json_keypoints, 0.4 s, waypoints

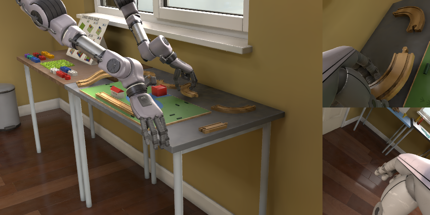R 618 74 824, 0 0 -100, 100 0 0, 96, tips 15 -12 123, 26 105 124, 5 106 125, -16 106 122, -40 102 103. L 164 527 790, 0 1 -100, -55 -83 -1, 36, tips 15 -21 124, 23 -72 125, 5 -72 125, -12 -42 57, -27 -39 52. Base. Camera 1627 -538 1332, -80 51 -33, 55 84 -4
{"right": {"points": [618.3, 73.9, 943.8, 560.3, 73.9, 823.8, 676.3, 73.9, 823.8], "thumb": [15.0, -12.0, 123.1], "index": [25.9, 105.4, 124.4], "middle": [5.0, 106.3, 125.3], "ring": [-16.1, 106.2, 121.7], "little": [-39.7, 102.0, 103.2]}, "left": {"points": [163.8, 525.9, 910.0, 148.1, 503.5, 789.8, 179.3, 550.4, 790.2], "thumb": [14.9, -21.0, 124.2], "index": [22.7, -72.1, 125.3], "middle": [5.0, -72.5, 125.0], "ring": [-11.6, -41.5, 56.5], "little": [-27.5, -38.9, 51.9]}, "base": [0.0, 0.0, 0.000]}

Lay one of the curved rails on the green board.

{"right": {"points": [618.5, 74.0, 943.8, 560.5, 74.0, 823.8, 676.5, 74.1, 823.9]}, "left": {"points": [184.0, 513.8, 915.7, 167.0, 503.0, 795.6, 201.5, 525.7, 795.8], "thumb": [16.2, -35.4, 121.1], "index": [21.9, -64.2, 123.9], "middle": [5.0, -65.0, 122.9], "ring": [-11.5, -41.5, 56.4], "little": [-27.2, -38.9, 51.9]}, "base": [-0.1, 0.1, 0.000]}
